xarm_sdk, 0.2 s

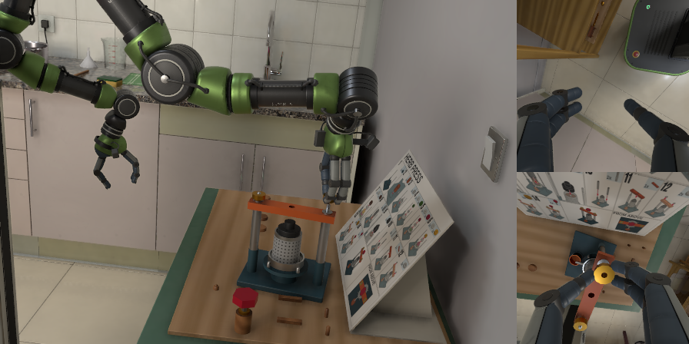R 622 -391 1058, 0 -3 -100, -7 -100 3, 21, tips 0 -19 145, 12 20 147, -12 18 146. L 232 228 843, 25 1 -97, -97 -5 -25, 59, tips 0 39 145, 12 -37 146, -12 -37 146. Base. Camera 155 -1387 1500, 28 89 -35, 96 -26 9
right.set_servo_cartesian([621.8, -390.6, 1057.7, 178.4, 0.1, -3.8])
right.set_gripper_position(139)
right.move_thumb(0.0, -18.8, 145.3)
right.move_index(11.5, 19.7, 146.6)
right.move_middle(-11.5, 17.9, 145.9)
left.set_servo_cartesian([231.5, 228.1, 842.8, -165.8, 0.2, -87.3])
left.set_gripper_position(401)
left.move_thumb(0.0, 39.2, 145.2)
left.move_index(11.5, -37.4, 146.5)
left.move_middle(-11.5, -37.4, 146.5)
base.move(0.0, 0.0, 0.0)

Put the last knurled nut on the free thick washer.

right.set_servo_cartesian([621.6, -389.9, 1055.6, 178.2, -1.3, -3.8])
right.set_gripper_position(40)
right.move_thumb(0.0, -11.9, 142.4)
right.move_index(11.5, 12.8, 144.6)
right.move_middle(-11.5, 13.4, 144.3)
left.set_servo_cartesian([231.7, 228.1, 842.8, -165.8, 0.1, -87.3])
left.set_gripper_position(402)
left.move_thumb(0.0, 39.4, 145.2)
left.move_index(11.5, -37.8, 146.5)
left.move_middle(-11.5, -37.8, 146.5)
base.move(0.0, -0.1, 0.0)
